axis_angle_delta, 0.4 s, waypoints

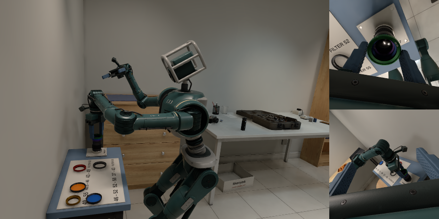R 436 -227 401, 42 90 -14, 81 -44 -39, 110. L 496 34 101, -1 0 -100, -60 -80 0, 58. Base. Camera 368 1180 524, -19 -95 -23, -98 18 7

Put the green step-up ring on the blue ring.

right position: 0.0 0.0 0.0
left position: 0.0 0.0 -0.1; rotation: 0.00 -0.01 -1.00 16.9; gripper: 5.5
base: 0.0 0.0 0.0
